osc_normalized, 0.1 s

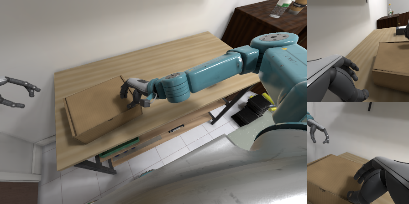R 427 -50 143, 9 54 -84, 98 11 18, 32, tips 16 23 124, 21 70 125, 4 70 125. L 579 292 161, -26 -37 -89, -76 65 -4, 47, tips 15 -22 125, 21 -97 126, 4 -71 125. Base. Camera 138 -30 534, 50 -24 -83, -42 -91 0

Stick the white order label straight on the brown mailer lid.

[0.010, -0.131, -0.031, -0.027, -0.017, -0.020, 0.42, 0.006, 0.019, -0.001, 0.000, -0.009, -0.001, 0.000, -0.007, -0.001, 0.000, 0.000, 0.000, 0.000, 0.000, 0.000, 0.09, 0.000, -0.027, -0.001, 0.000, 0.036, 0.000, 0.000, 0.008, -0.001, 0.000, 0.000, 0.000]
